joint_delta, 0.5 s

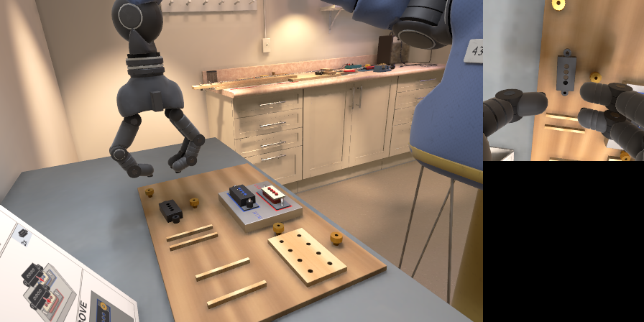R joints 122 38 -123 112 -70 18 -28, 721 -218 106, 1 0 -100, -99 -15 -1, 31, tips 0 -28 159, 15 26 160, -15 26 160. Torso joints 608. Camera 749 333 319, -30 -89 -36, -94 34 -6

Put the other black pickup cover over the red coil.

R495504500509503492500501t500500500i500499500m500500500
